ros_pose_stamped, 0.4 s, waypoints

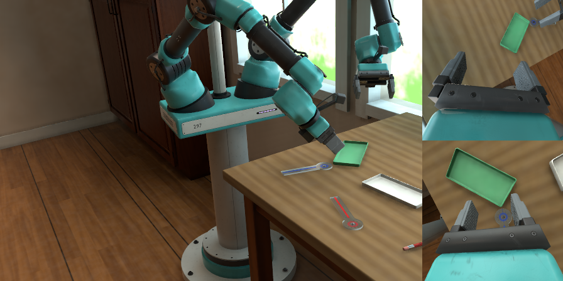R 670 85 65, 8 62 -78, 99 -14 -1, 65. L 528 336 131, 72 -38 -58, -43 -90 5, 94. Camera 1759 -605 610, -89 27 -37, 33 94 -10
right_pose: {position: {x: 0.6696, y: 0.0851, z: 0.0652}, orientation: {x: -0.713, y: -0.618, z: -0.248, w: 0.220}}
right_gripper: {position: 0.0653}
left_pose: {position: {x: 0.5277, y: 0.3358, z: 0.1308}, orientation: {x: 0.871, y: -0.184, z: 0.439, w: 0.124}}
left_gripper: {position: 0.0940}

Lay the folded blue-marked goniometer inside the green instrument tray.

right_pose: {position: {x: 0.6864, y: 0.0582, z: 0.0420}, orientation: {x: -0.825, y: -0.459, z: -0.288, w: 0.163}}
right_gripper: {position: 0.0720}
left_pose: {position: {x: 0.5278, y: 0.3357, z: 0.1308}, orientation: {x: 0.871, y: -0.184, z: 0.439, w: 0.123}}
